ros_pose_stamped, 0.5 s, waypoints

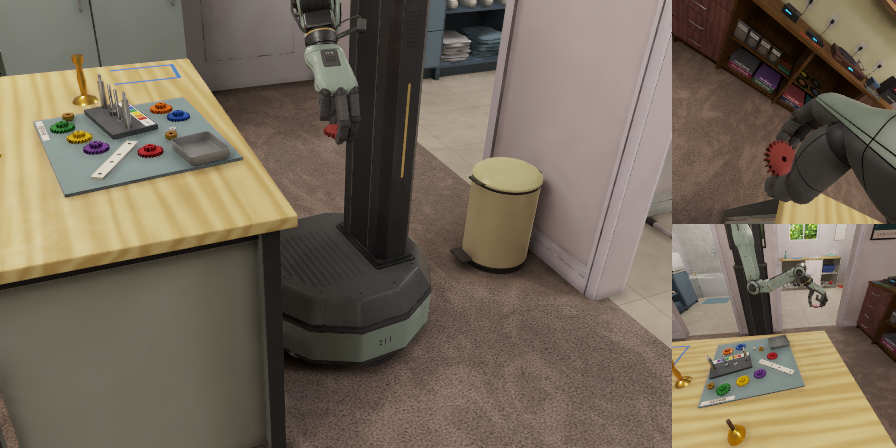R 250 439 894, -1 0 -100, 18 98 0, 52, tips 19 20 149, 30 90 150, 8 92 150, -14 52 68. Base. Camera 823 1520 1418, -40 -75 -52, -89 45 2
pose: {position: {x: 0.2499, y: 0.4388, z: 0.8944}, orientation: {x: -0.093, y: -0.996, z: -0.002, w: 0.003}}
gripper: {position: 0.0522}
thumb: {thumb_x: 0.0189, thumb_y: 0.0197, thumb_z: 0.1487}
index: {index_x: 0.0302, index_y: 0.0903, index_z: 0.1498}
middle: {middle_x: 0.0083, middle_y: 0.0918, middle_z: 0.1500}
ring: {ring_x: -0.0136, ring_y: 0.0519, ring_z: 0.0676}
base: {forward: 0.0000, left: 0.0000, turn_left: 0.000}

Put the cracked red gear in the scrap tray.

pose: {position: {x: 0.3676, y: 0.2819, z: 0.8698}, orientation: {x: -0.155, y: -0.988, z: 0.002, w: 0.001}}
gripper: {position: 0.0372}
thumb: {thumb_x: 0.0196, thumb_y: 0.0329, thumb_z: 0.1468}
index: {index_x: 0.0293, index_y: 0.0834, index_z: 0.1489}
middle: {middle_x: 0.0083, middle_y: 0.0850, middle_z: 0.1486}
ring: {ring_x: -0.0136, ring_y: 0.0520, ring_z: 0.0676}
base: {forward: 0.0001, left: 0.0000, turn_left: -0.001}
